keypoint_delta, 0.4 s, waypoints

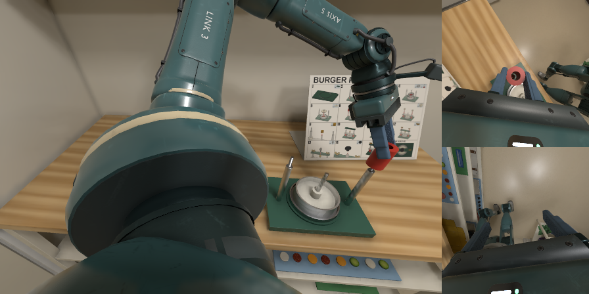R 350 219 -269, 0 100 0, 30 0 -95, 110. L 354 257 307, 37 83 -42, -75 0 -67, 34. Base. Head 72 39. Camera 482, 0 64 77, 100 0 0

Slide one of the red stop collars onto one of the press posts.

R500500500 L500519500526500522476500477
